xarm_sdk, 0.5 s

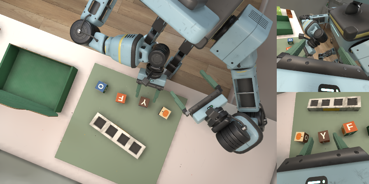R 415 128 924, 65 28 -70, 40 -92 0, 66. L 312 213 1139, -25 -92 -31, -97 24 6, 110. Base. Camera 496 155 1839, -8 -7 -99, -65 76 0
right.set_servo_cartesian([415.3, 127.8, 924.4, 179.7, -45.3, 23.8])
right.set_gripper_position(509)
left.set_servo_cartesian([312.1, 213.3, 1138.8, 168.3, -71.3, -93.1])
left.set_gripper_position(850)
base.move(0.0, 0.0, 0.0)

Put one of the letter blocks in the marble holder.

right.set_servo_cartesian([420.9, 129.9, 910.3, 179.9, -45.1, 23.9])
left.set_servo_cartesian([312.1, 213.2, 1139.2, 168.3, -71.3, -93.0])
base.move(-0.2, 0.0, 0.0)
